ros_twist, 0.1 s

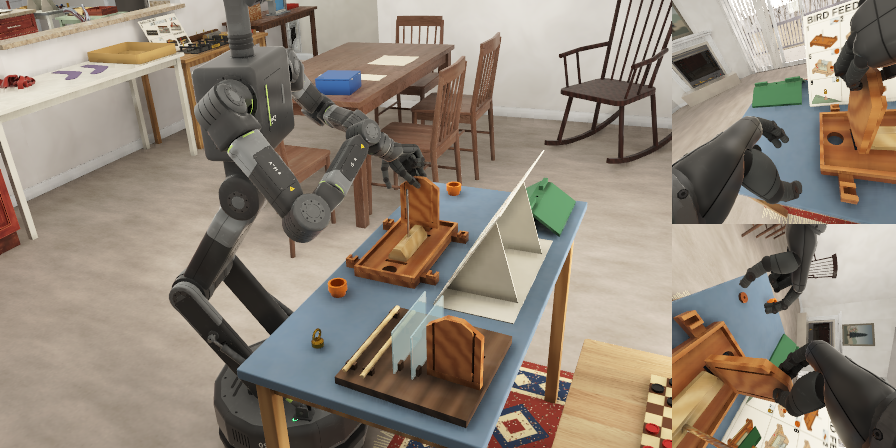R 442 40 179, 61 -14 -78, 22 98 0, 10, tips 15 33 124, 23 59 125, 6 59 125, -10 43 56, -22 42 50. L 371 189 113, 18 -33 -92, -96 -25 -10, 60, tips 15 -9 124, 24 -84 125, 7 -84 125, -9 -40 66, -21 -40 59. Base. Camera 655 -1562 860, -25 86 -44, 97 24 -8

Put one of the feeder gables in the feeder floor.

right_twist: {linear: {x: -0.001, y: 0.001, z: -0.021}, angular: {x: 0.00, y: 0.00, z: 0.00}}
right_gripper: {position: 0.000}
right_thumb: {thumb_x: 0.000, thumb_y: 0.000, thumb_z: 0.000}
right_index: {index_x: 0.000, index_y: 0.000, index_z: 0.000}
right_middle: {middle_x: 0.000, middle_y: 0.000, middle_z: 0.000}
right_ring: {ring_x: 0.000, ring_y: 0.000, ring_z: 0.000}
right_little: {little_x: 0.000, little_y: 0.000, little_z: 0.000}
left_twist: {linear: {x: 0.000, y: 0.000, z: 0.000}, angular: {x: 0.00, y: 0.00, z: 0.00}}
left_gripper: {position: 0.060}
left_thumb: {thumb_x: 0.000, thumb_y: 0.000, thumb_z: 0.000}
left_index: {index_x: 0.000, index_y: 0.000, index_z: 0.000}
left_middle: {middle_x: 0.000, middle_y: 0.000, middle_z: 0.000}
left_ring: {ring_x: 0.000, ring_y: 0.000, ring_z: 0.000}
left_little: {little_x: 0.000, little_y: 0.000, little_z: 0.000}
cmd_vel: {linear: {x: 0.000, y: 0.000}, angular: {z: 0.00}}
